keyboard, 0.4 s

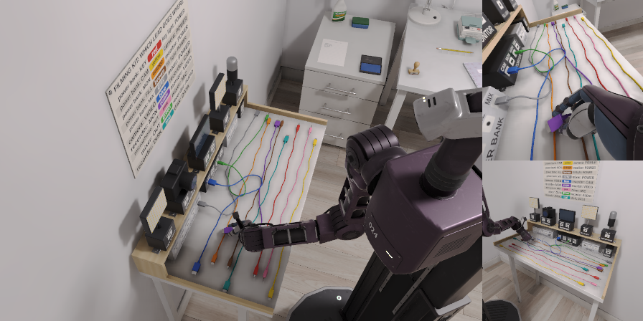R -37 1232 689, -72 66 23, 60 43 67, 0, tips 1 31 103, 23 45 106, 5 38 52, -9 36 47, -18 32 45. Base. Camera 2048, 0 78 62, 100 0 0

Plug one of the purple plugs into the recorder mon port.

> a4 f1
